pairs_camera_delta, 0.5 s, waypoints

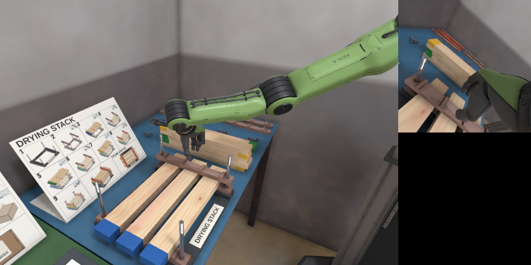R -24 67 840, 4 86 51, 40 -48 78, 41, tips 15 18 125, 24 75 126, 7 75 126, -10 40 66. Base. Camera 609, 3 -87 -50

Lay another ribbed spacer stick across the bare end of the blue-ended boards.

position x=-20 y=-26 z=+27 rotation rx=+6.3 ry=-28.6 rz=-15.8 grip=+1 thumb thumb_x=+0 thumb_y=+0 thumb_z=+0 index index_x=+0 index_y=+0 index_z=+0 middle middle_x=+0 middle_y=+0 middle_z=+0 ring ring_x=+0 ring_y=+0 ring_z=+0
